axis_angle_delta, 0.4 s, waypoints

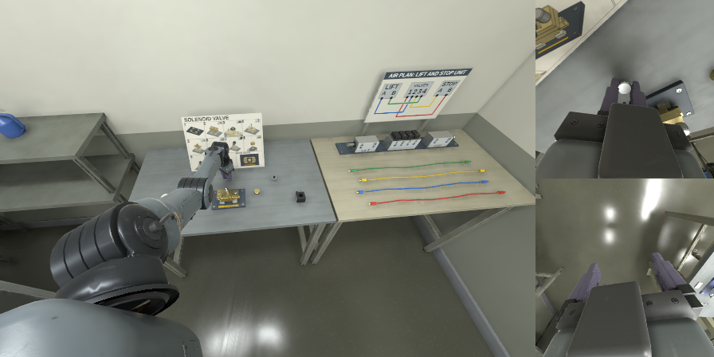R 331 -456 260, 0 0 -100, 0 -100 0, 94. L 270 784 37, 0 0 -100, 45 -89 0, 24. Base. Head 66 52. Camera 191 69 897, 25 57 -78, 91 -41 0

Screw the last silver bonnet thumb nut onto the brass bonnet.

right position: 0.0 0.0 0.2; rotation: -0.45 0.87 -0.19 0.1
left position: -6.1 -4.6 5.2; gripper: 1.4
base: 0.0 0.0 0.0
